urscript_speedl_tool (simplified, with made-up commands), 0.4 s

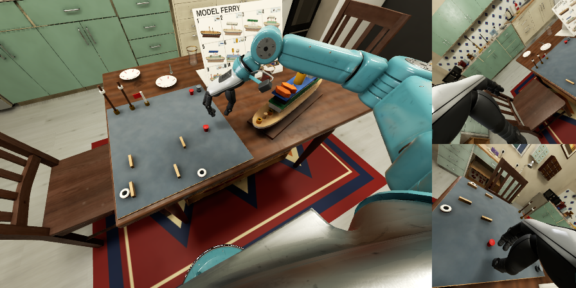R 12 348 381, 1 100 -1, -100 1 8, 27, tips 15 26 124, 24 68 126, 7 68 125. L -464 39 15, 0 100 0, 43 0 -90, 96, tips 15 12 123, 21 -106 124, 4 -106 125. Base. Head -26 54. Camera 439, 0 81 58, 100 0 0

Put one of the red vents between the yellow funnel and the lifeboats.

right: speedl(in_tool([0.031, 0.094, 0.066, 0.00, 0.00, 0.40]), a=5)
right: rq_move(181)
right: set_thumb([0.000, 0.000, 0.000])
right: set_index([0.000, 0.000, 0.000])
right: set_middle([0.000, 0.000, 0.000])
left: speedl(in_tool([0.000, 0.000, 0.000, 0.00, 0.00, 0.00]), a=5)
left: rq_move(0)
left: set_thumb([0.000, 0.000, 0.000])
left: set_index([0.000, 0.000, 0.000])
left: set_middle([0.000, 0.000, 0.000])
set_base([0.000, 0.000, 0.000])
set_head([0.00, 0.00])
